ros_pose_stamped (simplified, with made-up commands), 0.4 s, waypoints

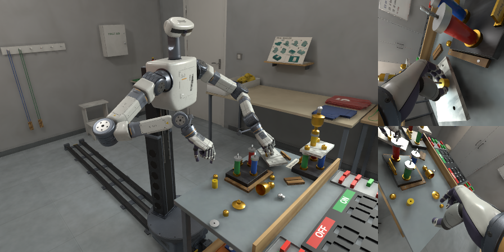R 401 -298 202, 0 0 -100, 96 26 0, 32, tips 15 14 125, 15 79 126, 7 44 74, -10 40 66, -21 39 59. L 578 150 65, 29 30 -91, -74 67 -1, 19, tips 16 -28 124, 24 -64 125, 6 -61 125, -10 -40 59, -21 -40 53. Base. Camera 870 -1145 775, -50 78 -38, 85 53 -3
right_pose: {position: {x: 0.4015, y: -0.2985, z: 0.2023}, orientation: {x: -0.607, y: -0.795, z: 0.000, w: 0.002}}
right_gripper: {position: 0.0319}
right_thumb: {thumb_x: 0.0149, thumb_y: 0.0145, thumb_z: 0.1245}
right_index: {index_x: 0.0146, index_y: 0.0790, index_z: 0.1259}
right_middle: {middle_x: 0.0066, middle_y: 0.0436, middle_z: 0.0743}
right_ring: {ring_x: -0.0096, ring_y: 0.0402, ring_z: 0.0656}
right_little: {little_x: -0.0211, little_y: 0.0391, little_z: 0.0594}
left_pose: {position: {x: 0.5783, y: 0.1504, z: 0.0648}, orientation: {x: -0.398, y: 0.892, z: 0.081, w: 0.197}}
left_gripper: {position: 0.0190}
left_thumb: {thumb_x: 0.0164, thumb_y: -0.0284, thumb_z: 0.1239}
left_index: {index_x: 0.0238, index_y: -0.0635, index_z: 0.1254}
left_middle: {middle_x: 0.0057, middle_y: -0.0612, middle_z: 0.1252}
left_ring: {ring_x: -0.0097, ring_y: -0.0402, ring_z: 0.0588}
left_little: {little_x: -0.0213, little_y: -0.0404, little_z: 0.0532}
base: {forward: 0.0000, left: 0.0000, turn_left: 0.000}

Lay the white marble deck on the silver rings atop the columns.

right_pose: {position: {x: 0.4010, y: -0.2986, z: 0.2022}, orientation: {x: -0.607, y: -0.795, z: 0.000, w: 0.002}}
right_thumb: {thumb_x: 0.0148, thumb_y: 0.0146, thumb_z: 0.1245}
right_index: {index_x: 0.0150, index_y: 0.0797, index_z: 0.1258}
right_middle: {middle_x: 0.0066, middle_y: 0.0437, middle_z: 0.0737}
right_ring: {ring_x: -0.0097, ring_y: 0.0402, ring_z: 0.0651}
right_little: {little_x: -0.0209, little_y: 0.0390, little_z: 0.0594}
left_pose: {position: {x: 0.5778, y: 0.1495, z: 0.0693}, orientation: {x: -0.397, y: 0.892, z: 0.081, w: 0.200}}
left_gripper: {position: 0.0045}
left_thumb: {thumb_x: 0.0180, thumb_y: -0.0609, thumb_z: 0.1108}
left_index: {index_x: 0.0208, index_y: -0.0447, index_z: 0.1183}
left_middle: {middle_x: 0.0057, middle_y: -0.0443, middle_z: 0.1173}
left_ring: {ring_x: -0.0097, ring_y: -0.0412, ring_z: 0.0569}
left_little: {little_x: -0.0214, little_y: -0.0416, little_z: 0.0509}
base: {forward: 0.0000, left: -0.0001, turn_left: 0.000}
